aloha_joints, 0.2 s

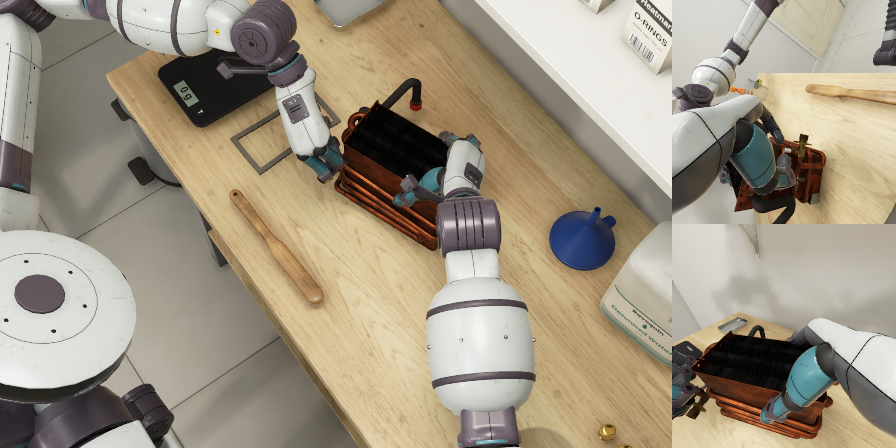R joints 135 48 -86 105 -85 49 -128, 768 -21 157, -15 54 -83, 95 32 4, 113, tips 27 -5 154, 33 132 153, 7 125 155. L joints 152 56 -101 112 -50 56 107, 668 105 151, 40 -17 -90, 39 92 0, 12, tips 24 -34 133, 26 -77 135, 9 -54 92. Torso joints 284. Camera 265 -552 1464, 23 37 -90, 82 -57 -3
[2.647, 0.971, -1.763, 1.959, -0.873, 0.969, 1.875, 0.10, 0.024, -0.034, 0.133, 0.026, -0.077, 0.135, 0.009, -0.054, 0.092, 2.358, 0.840, -1.500, 1.834, -1.482, 0.850, -2.241, 0.95, 0.027, -0.005, 0.154, 0.033, 0.132, 0.153, 0.007, 0.125, 0.155, 0.284]

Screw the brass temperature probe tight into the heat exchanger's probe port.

[2.649, 0.954, -1.768, 1.940, -0.870, 0.984, 1.890, 0.06, 0.024, -0.039, 0.133, 0.026, -0.078, 0.135, 0.009, -0.054, 0.092, 2.328, 0.832, -1.509, 1.817, -1.449, 0.852, -2.263, 0.83, 0.023, 0.025, 0.157, 0.029, 0.107, 0.159, 0.006, 0.115, 0.156, 0.283]
